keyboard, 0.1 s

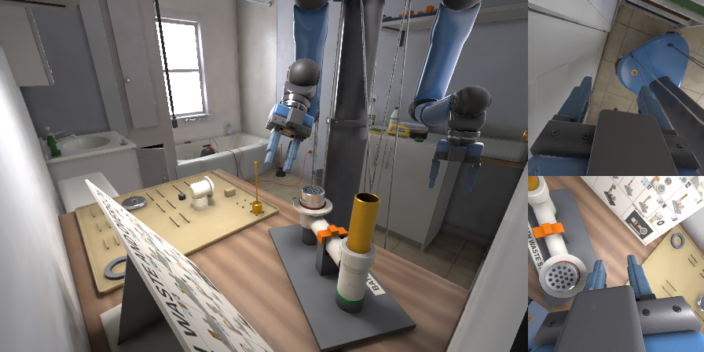R 31 190 521, -29 79 -54, -93 -37 -6, 34. L 507 298 619, -3 99 -11, -77 5 64, 70. Base. Camera 1268, 0 39 92, 100 1 0

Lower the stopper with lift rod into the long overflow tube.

R> a3 r1 w7 i1 q5 j6
